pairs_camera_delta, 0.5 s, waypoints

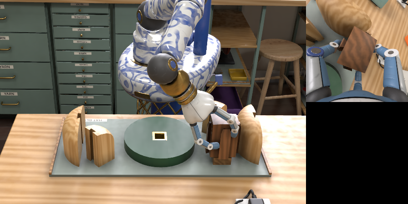R 183 83 1196, 64 65 42, 3 52 -85, 63, tips 0 -49 146, 26 22 144, -27 22 144. Camera 794, 3 -85 -53

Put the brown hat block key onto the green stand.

position x=-42 y=-61 z=-17 rotation rx=-0.3 ry=+19.9 rz=+12.9 grip=-15 thumb thumb_x=+0 thumb_y=+26 thumb_z=-5 index index_x=-7 index_y=-20 index_z=-4 middle middle_x=+8 middle_y=-19 middle_z=-4
